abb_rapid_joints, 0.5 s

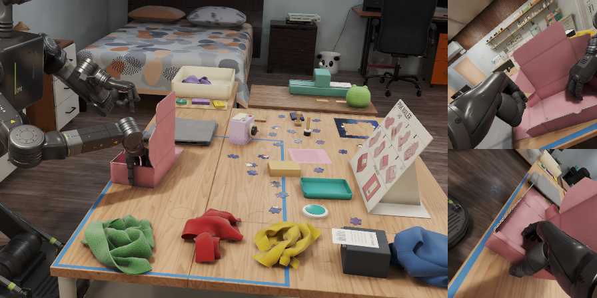R joints 64 30 -66 80 91 -67 -53, 507 -73 765, 0 0 -100, -2 100 0, 80, tips 15 -1 124, 21 94 126, 4 94 125, -13 94 122, -27 95 107. L joints 40 29 -44 144 0 -103 56, 433 115 934, 43 -8 -90, -90 -5 -42, 0, tips 21 -44 80, 17 -47 124, 7 -44 75, -10 -40 66, -23 -39 60. Torso joints 231. Base. Camera 1050 -1658 1523, -14 92 -37, 98 17 4
T_ROB_R: MoveAbsJ [64.1,30.4,-65.8,80.3,90.9,-67.4,-52.6], vmax, fine, tool0;
T_ROB_R: g_MoveTo 79.5;
T_ROB_R: Set_thumb [15.0,-0.6,124.2];
T_ROB_R: Set_index [20.7,94.0,125.8];
T_ROB_R: Set_middle [3.9,93.9,125.3];
T_ROB_R: Set_ring [-12.6,94.3,122.0];
T_ROB_R: Set_little [-27.3,94.5,107.2];
T_ROB_L: MoveAbsJ [39.7,28.9,-43.6,143.8,0.1,-102.8,55.5], vmax, fine, tool0;
T_ROB_L: g_MoveTo 0.0;
T_ROB_L: Set_thumb [20.9,-44.1,80.3];
T_ROB_L: Set_index [17.3,-47.4,124.4];
T_ROB_L: Set_middle [6.6,-43.8,74.7];
T_ROB_L: Set_ring [-9.8,-40.1,66.4];
T_ROB_L: Set_little [-22.6,-38.7,59.7];
Set_torso [230.8];
Set_base [0.0,0.0,0.0];

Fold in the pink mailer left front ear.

T_ROB_R: MoveAbsJ [64.5,33.5,-66.2,82.1,92.0,-66.4,-52.1], vmax, fine, tool0;
T_ROB_R: g_MoveTo 72.6;
T_ROB_R: Set_thumb [15.1,0.0,124.2];
T_ROB_R: Set_index [20.7,87.7,125.3];
T_ROB_R: Set_middle [4.0,86.5,125.3];
T_ROB_R: Set_ring [-12.6,88.6,122.0];
T_ROB_R: Set_little [-27.9,85.5,109.7];
T_ROB_L: Set_thumb [20.7,-44.3,79.8];
T_ROB_L: Set_index [17.2,-47.2,124.6];
T_ROB_L: Set_middle [6.1,-43.7,74.9];
T_ROB_L: Set_ring [-10.1,-39.8,66.5];
T_ROB_L: Set_little [-22.6,-38.7,59.6];
